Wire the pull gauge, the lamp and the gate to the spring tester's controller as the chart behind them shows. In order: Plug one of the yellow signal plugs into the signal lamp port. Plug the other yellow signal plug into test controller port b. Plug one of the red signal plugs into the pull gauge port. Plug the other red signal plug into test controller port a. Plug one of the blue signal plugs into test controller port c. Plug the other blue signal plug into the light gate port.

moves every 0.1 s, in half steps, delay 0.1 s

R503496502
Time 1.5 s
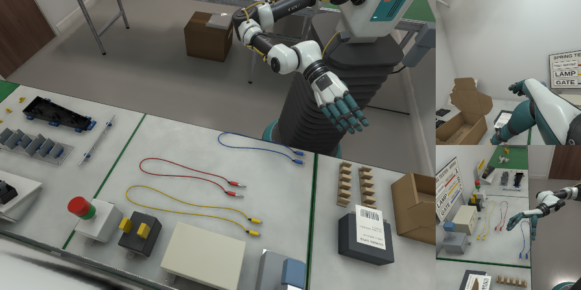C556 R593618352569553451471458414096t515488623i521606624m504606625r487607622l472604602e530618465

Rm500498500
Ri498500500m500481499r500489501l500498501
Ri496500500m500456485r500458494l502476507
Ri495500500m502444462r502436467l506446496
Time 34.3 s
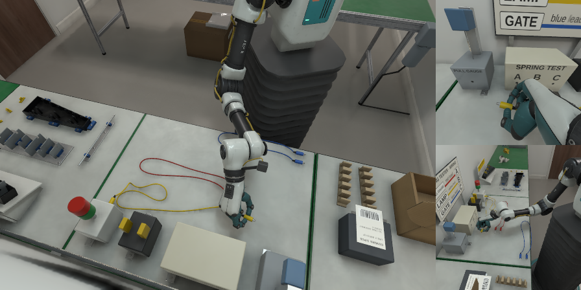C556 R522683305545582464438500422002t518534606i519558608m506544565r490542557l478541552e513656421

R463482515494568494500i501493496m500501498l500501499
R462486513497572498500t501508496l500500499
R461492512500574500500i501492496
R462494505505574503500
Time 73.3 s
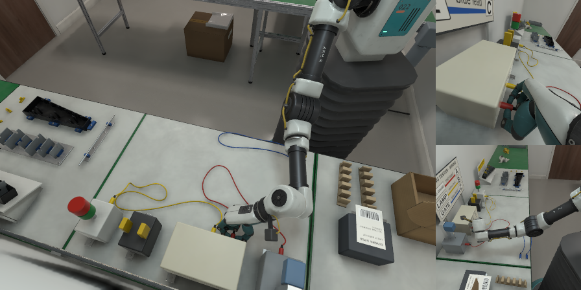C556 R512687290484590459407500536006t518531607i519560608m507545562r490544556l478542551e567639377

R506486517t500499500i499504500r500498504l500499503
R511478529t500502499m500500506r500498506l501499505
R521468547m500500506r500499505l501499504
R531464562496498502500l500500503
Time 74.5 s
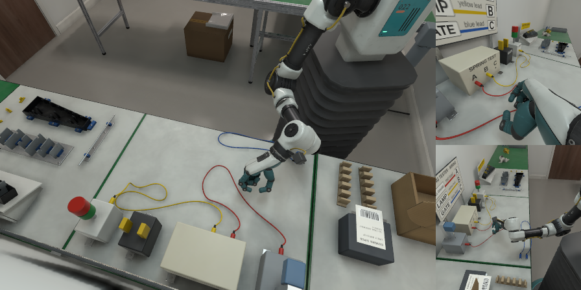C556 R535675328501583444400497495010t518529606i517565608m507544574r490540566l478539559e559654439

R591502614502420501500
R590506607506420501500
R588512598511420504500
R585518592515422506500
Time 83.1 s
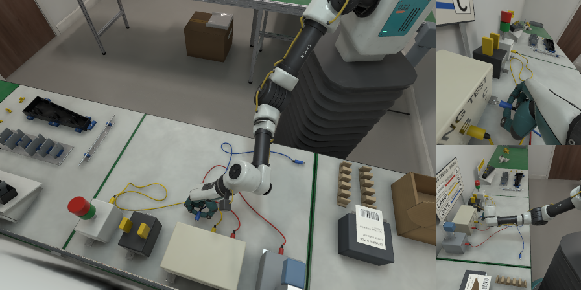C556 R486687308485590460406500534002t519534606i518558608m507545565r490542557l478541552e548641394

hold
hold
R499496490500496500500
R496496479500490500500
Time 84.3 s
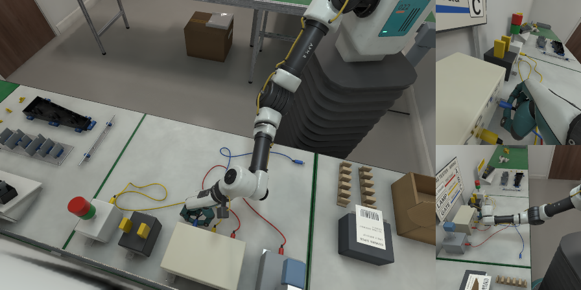C556 R484687301488590458404500528002t518534606i518558608m507545565r490542557l478541552e549638388

Rt500503499i501495498r500500501l501500501
Rt500504498i501494497m500500499r499500500l501501500
Rt500505498r500501499
Rt500506497i501493496m500500498l500501499
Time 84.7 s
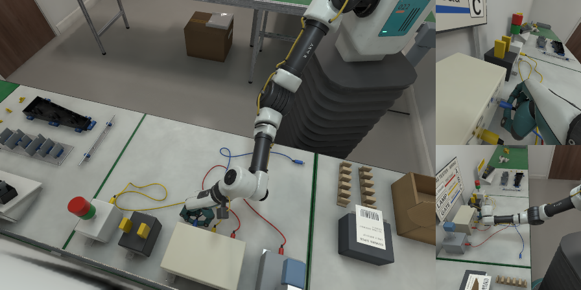C556 R484687301488590458404500528002t518534606i518558608m507545565r490542558l479541552e549638387

Rt501507497
Rt502513493i503487492m499500500
R502496497t503521488i504480487m500500501r500499500
Rt503523485i505478484
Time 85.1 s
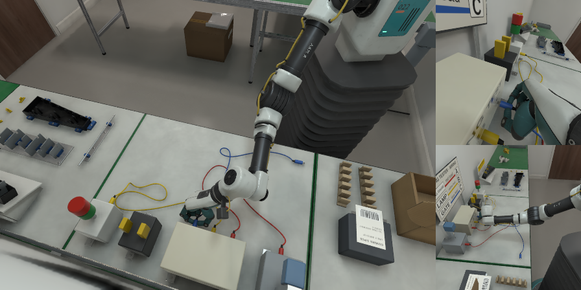C556 R484687301488590458404500528001t518535606i518557607m506545563r490543557l478542551e549638387

Rm500500499r499500500
R503494495t504523485r499501499
hold
Ri505477483
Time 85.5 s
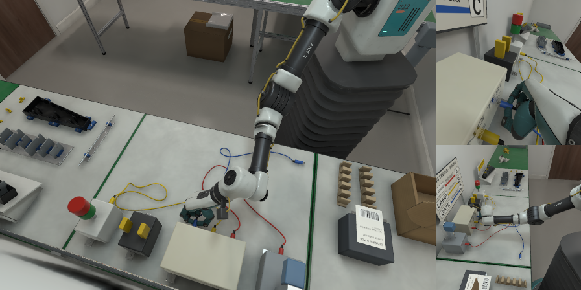C556 R483687301488590458404500528001t517535606i518557608m506545563r490543556l478542551e549638387

R504496493
R503496490
R504494486
R503492483
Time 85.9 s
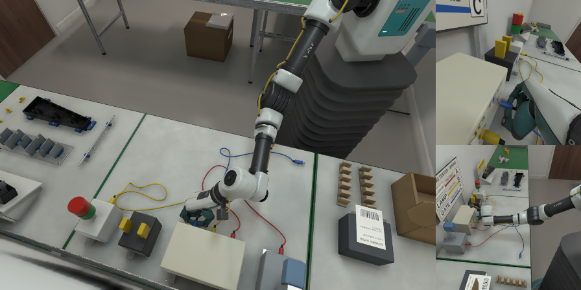C556 R483688300488590458404500528001t517535606i519557608m506545563r489543556l478542551e550637386

R504492481
R504492481
R506490482
R506490482
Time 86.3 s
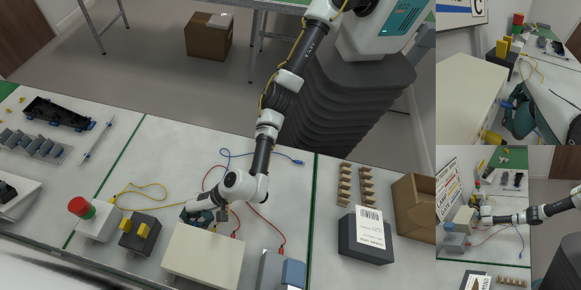C556 R483687300488590459404500528000t517536605i518558608m506545563r489543556l478542551e550636384

R505494484
hold
R504494489
R503494490
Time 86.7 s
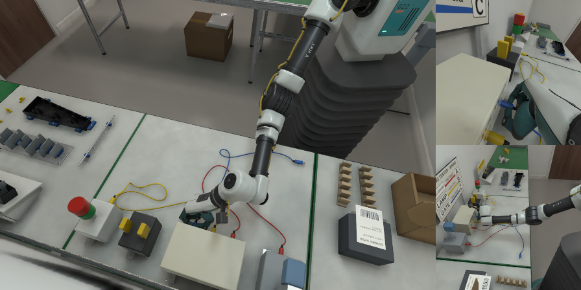C556 R483687299488590459404500528000t517536605i518558608m506545563r489543556l478542551e550636383

R502494497
R502494504
R503494506
R503494506
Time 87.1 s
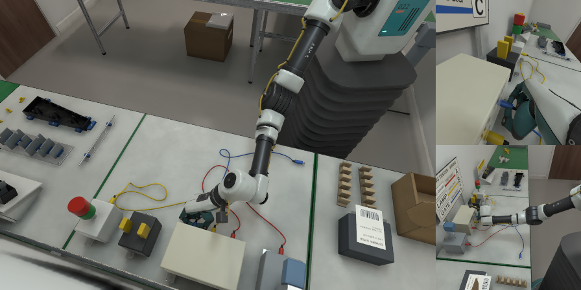C556 R483687299488590458404500528000t518536606i519558608m506545563r489543556l478542551e550637385

R503494506
hold
hold
R503494502t503518490i504482488
R503494499t501506497i501493497
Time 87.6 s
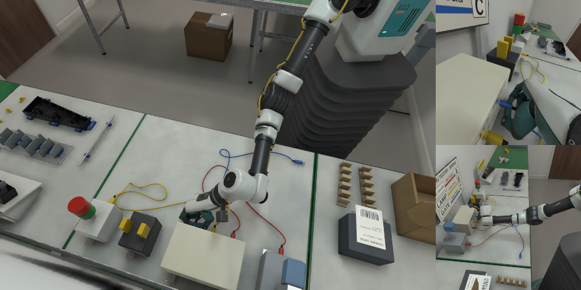C556 R483687299488590458404500527001t518536606i519557608m506545563r489543556l478542551e550637385

Rt500499500i500501500
Rt500497501i500503500
R501496503t500495500i500505499
R501496505t500493501i500506499m500499505r500498503l501498502
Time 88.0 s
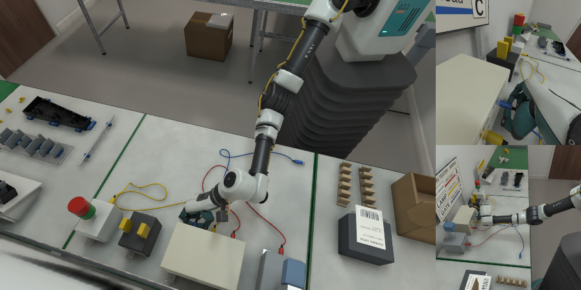C556 R483687299488590458404500528003t518534606i518559608m506545563r489543556l478542551e550637385

R503488515t499496500i499505500m500498507r500499503l500499502
R510478527499500502500t499499500i499502500m500498508r500498507l501498505
R522466538495496504500m500500506r500500504l500500504
R540460547492492505500t500501500m500501504r500500504l500499502
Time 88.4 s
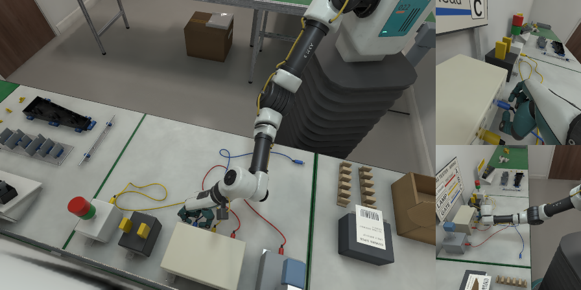C556 R484685302487590458404500527010t517528607i517565608m506543570r490541561l478540555e547640392

R561460554491480507500m500501503r500500502l500500502
R583466560493468508500r500500502
R607476567496454507500r500500502
R624486569500446504500l501500502
